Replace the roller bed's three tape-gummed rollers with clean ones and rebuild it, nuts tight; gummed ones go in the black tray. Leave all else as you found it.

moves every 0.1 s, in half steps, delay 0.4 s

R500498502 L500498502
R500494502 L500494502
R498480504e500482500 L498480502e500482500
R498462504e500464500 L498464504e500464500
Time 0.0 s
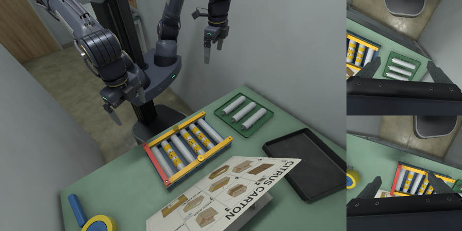C551 R455602339500600500559500581110e407522398 L537596407500600500559500581110e513524481

R498450502e500456500 L498452504e500456500
R500452502e500460500 L500452504e500460500
R500454502e500460500 L500452502e500460500
R500458502e500460500 L498460502e500462498
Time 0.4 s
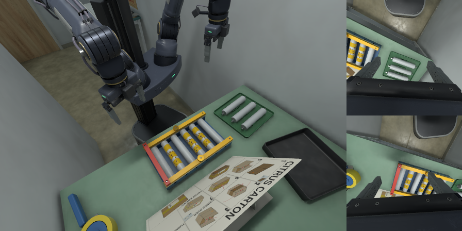C551 R455600339500600500559500581110e407521398 L537594407500600500559500581110e513523481

R500464502e502460498 L498466502e500460498
R498480504e502468496 L500482502e502470498
L500494502
R500500502
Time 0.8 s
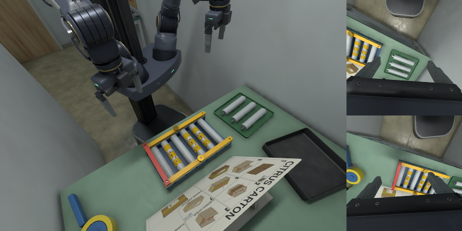C551 R455590339500600500559500581110e407512398 L537584408500600500559500581110e513514481

hold
hold
hold
B501500497
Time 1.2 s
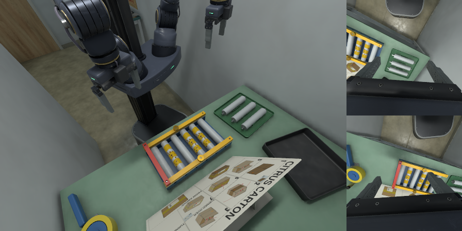C551 R455585339500600500559500581110e407505397 L537580407500600500559500581110e513508481

B502501489
B504503479
B506504470
R500498504 B508505461
B509506452
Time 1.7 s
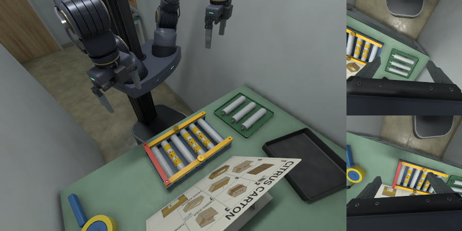C551 R454585339500600500559500581110e407506397 L536579407500600500559500581110e513508481

B511507444
B512508437
B513508432
B515508428
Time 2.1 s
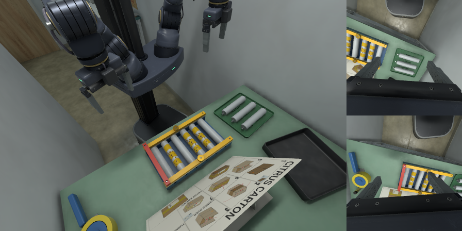C551 R448585338500600500565500576110e404506401 L534579400500600500565500576110e517508474

B516509424
B515509423
B515509421
B516509423
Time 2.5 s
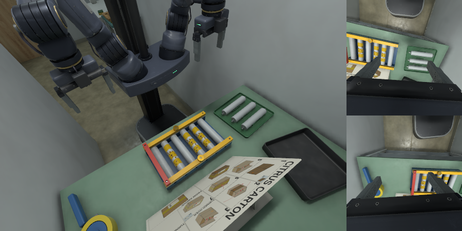C551 R428585339500600500579500561110e398506409 L525579383500600500579500562110e523508460

B516510423
B515509426
B514508428
B512508435
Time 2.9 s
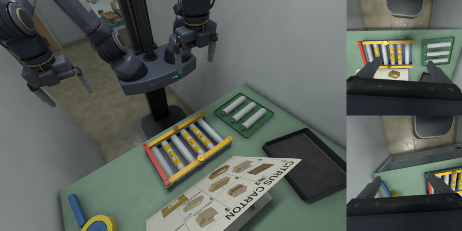C551 R405585345500600500591500541110e393506420 L510579364500600500591500541110e526508440

B511507441
B510506449
B509506456
B507505465
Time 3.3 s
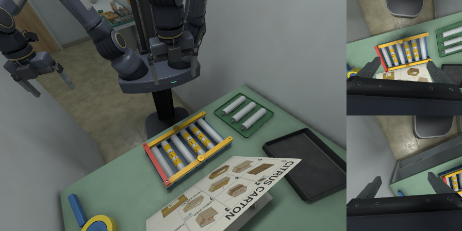C551 R386585356500600500598500519110e391506432 L493579350500600500598500519110e525508420

B505503475
B503502484
hold
hold
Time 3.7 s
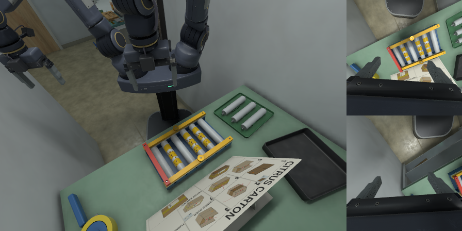C551 R374585366500600500600500503110e391506440 L478579344500600500600500503110e522508407

hold
hold
L498518494498494500460
L494540484496486500460
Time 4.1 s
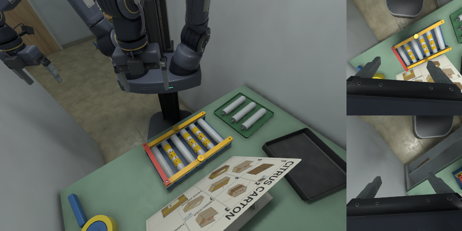C551 R370585370500600500600500497110e392506443 L473579342500600500600500498110e520508403

L491564474494480500460
L489580466492474500500
L487586462490472498460
L487586464490472498460
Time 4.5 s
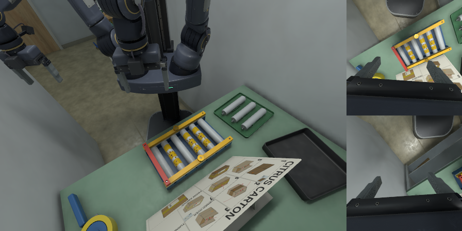C551 R370585370500600500600500498110e391506443 L473581341500600500600500500110e520508403

L485588464490472498500
L487588462490470498500
L487590462490470498500
L487586464492472498500
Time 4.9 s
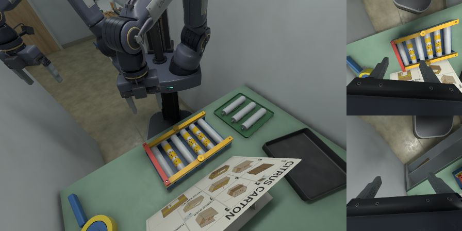C551 R370585370500600500600500498110e391506443 L471595335501600496599500516073e513512396

L489582468492476498500
L491572474492480498500
L496554484496488498500
L500538492498494500500
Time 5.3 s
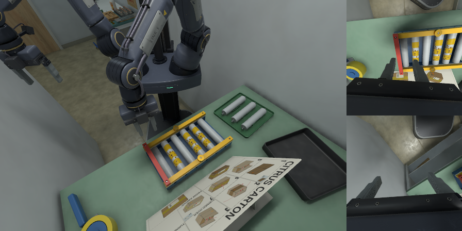C551 R370585370500600500600500498110e391506443 L467615326505599490593499537040e502519388

L502518498498496500500
L502504502
hold
hold
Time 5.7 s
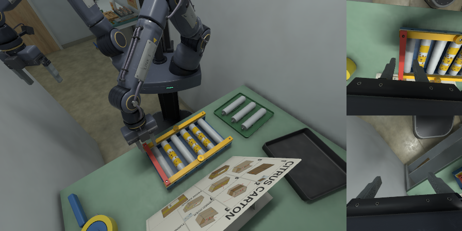C551 R370585370500600500600500498110e391506443 L465634319509599486585499553040e492528381

hold
hold
hold
L502496504
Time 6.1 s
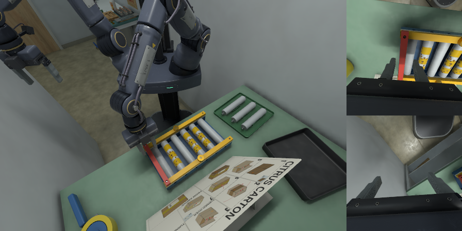C551 R370585370500600500600500498110e392506443 L465636319510598486584500554040e491530380

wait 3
L502518498
L500536496500502502500
L500542496
L500534498
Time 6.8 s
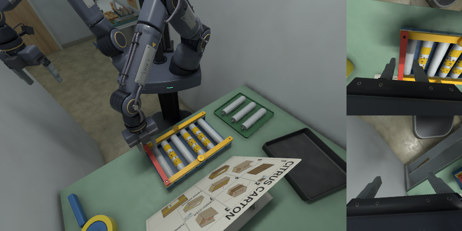C551 R370585370500600500600500498110e391506443 L465636319510598486584500554040e491530380

L500528500
L502522502498500500500
L502512502
hold
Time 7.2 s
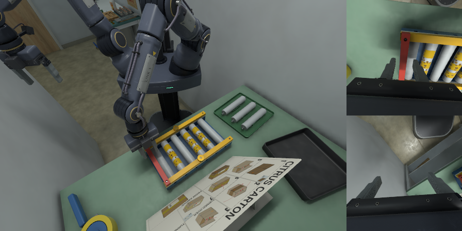C551 R370585370500600500600500498110e391506443 L464643318509599486585500553040e490533378

hold
L502498502500500500460
hold
hold
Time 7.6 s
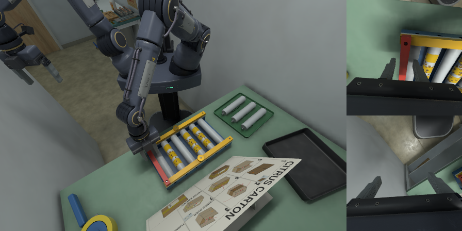C551 R370585370500600500600500498110e391506443 L464647318509598485585500553040e488536376

hold
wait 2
L504496502
L502484502
L502468502
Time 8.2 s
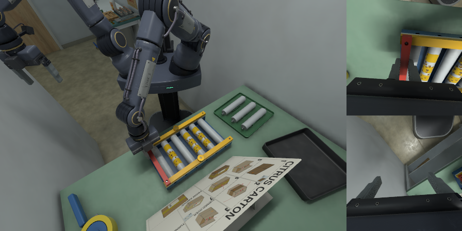C551 R370585370500600500600500498110e391506443 L464647318509598485585500553017e488536376

L500454498500506500500
L494450490500516500500
L481462473500536500500
L469478457500558500500
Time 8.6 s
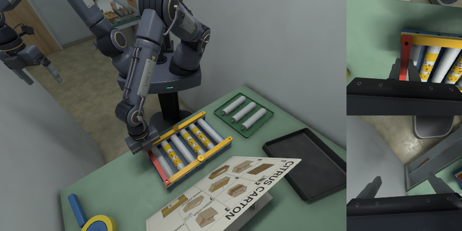C551 R370585370500600500600500498110e391506443 L464645318509598485585500553017e489535377

L462488447500570500500
L462496445500572500500
L462502449498570500500
L465510453498566502500
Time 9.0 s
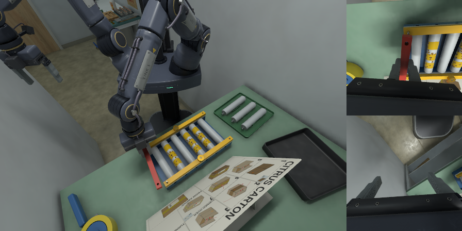C551 R370585370500600500600500498110e391506443 L461637314506599484594500535017e492532377

L475524465500548502500
L487538478500530500500
L494544494498514500500
L498548500
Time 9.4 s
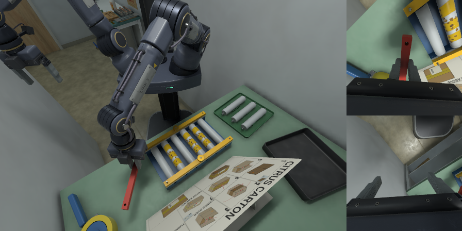C551 R370585370500600500600500498110e392506443 L454636303498599483599500488017e495541369

L502550502
L504548502
L502548502
L502544502
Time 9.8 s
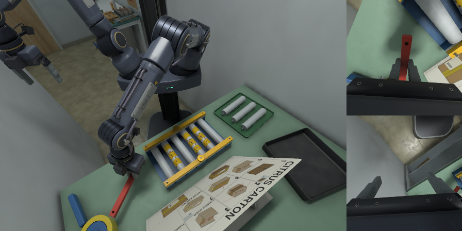C551 R370585370500600500600500498110e392506443 L449645297494599484593500463017e495552364

L502534502
L502524502
L502516502
L502514502
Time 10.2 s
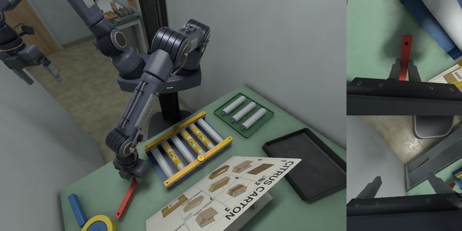C551 R370585370500600500600500498110e392506443 L449657297494599484593500463017e493558362

hold
hold
L500498502
hold
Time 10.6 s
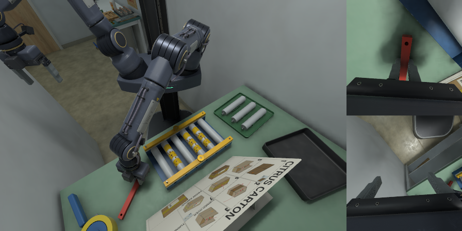C551 R370585370500600500600500498110e392506443 L450662297494599484593500463017e493562361

L502498502500500500521
hold
hold
hold
hold
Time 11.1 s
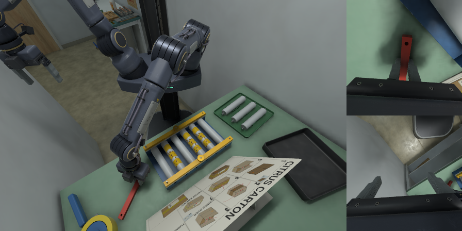C551 R370585370500600500600500498110e392506443 L449663297494598484593500463017e492563361

hold
L500496502
L500480502
L502460502
L502448504500502500500
L502444506
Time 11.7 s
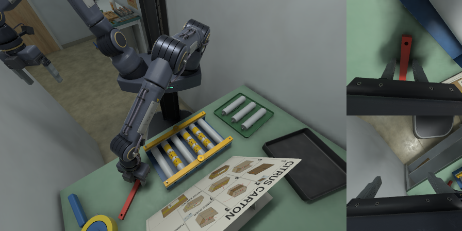C551 R370585370500600500600500498110e392506443 L450663297494599484593500463038e492563361

L506438506500504500500
L508438510500508500500
L512434514502512500500
L517434519502516500500
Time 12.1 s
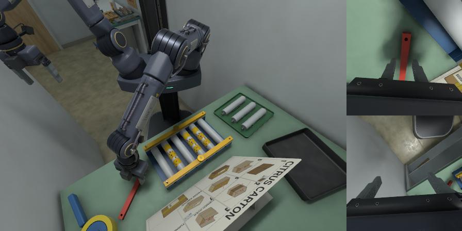C551 R370585370500600500600500498110e392506443 L450657297494598484593500463038e493558362

L521434527502524500500
L527438539504532498500
L537446547504542496500
L544452557504552496500
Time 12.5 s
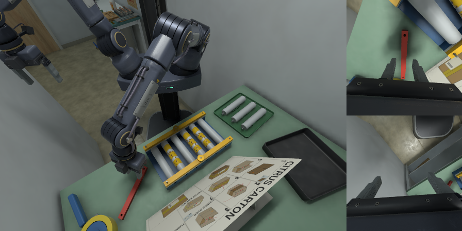C551 R370585370500600500600500498110e392506443 L451642299493599485591500457038e497549365

L552462568506560496500
L556476574506564494500e571466522
L560486578504570494500
L562494578504572494500
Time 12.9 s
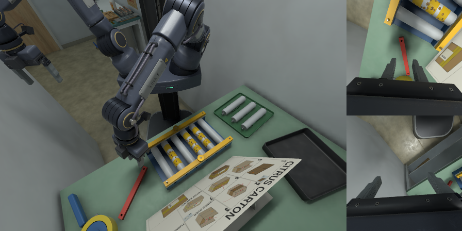C551 R370585370500600500600500498110e392506443 L456629307491599489578500437038e506537369

L565500580504574492500
L562506578502572492500
L558514574500568492500
L556520568500564494500
